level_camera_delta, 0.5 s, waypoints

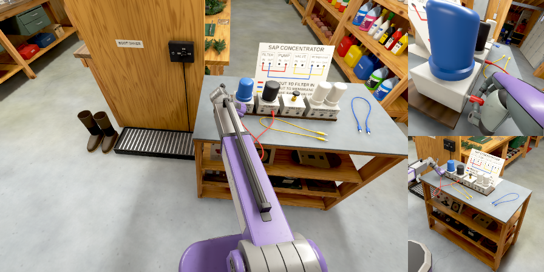R 186 694 761, 4 92 40, 99 0 -10, 0, tips 17 36 104, 19 59 104, 7 32 69, -8 28 63, -17 31 56. Base. Camera 1583, 0 76 65, 100 0 0

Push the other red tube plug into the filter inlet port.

R499498517500499500500t503520487i504480485m500500501r500501500l500500500 B500499500
